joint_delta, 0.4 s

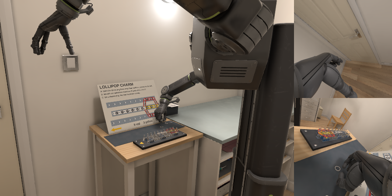R joints -33 56 13 68 111 -67 -106, 231 -520 27, -6 4 -100, 53 85 0, 6, tips 15 26 90, 15 53 91, 5 37 62, -8 34 55, -18 33 50. L joints 123 28 -112 98 83 -67 72, 569 70 461, 0 0 -100, -100 0 0, 81, tips 13 10 103, 18 -89 104, 3 -89 105, -11 -90 102, -24 -88 86. Torso joints 859. Base. Camera 238 682 466, 7 -97 -23, -100 -8 1

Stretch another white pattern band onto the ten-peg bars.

R512496488492495498492496t500503500i500498500m500500500r500500500l500500500 B500500500
